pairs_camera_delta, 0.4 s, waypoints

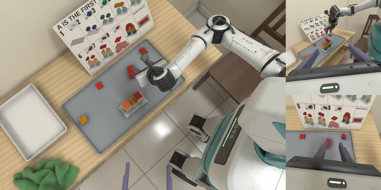R -10 -129 960, -32 -31 90, 85 -52 12, 48. L 18 251 749, 6 -79 60, 100 5 -3, 128. Camera 1029, 0 -23 -97

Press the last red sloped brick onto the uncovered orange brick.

R: position x=+3 y=-31 z=+16 rotation rx=-4.1 ry=+7.0 rz=+24.6 | L: position x=+0 y=+0 z=+0
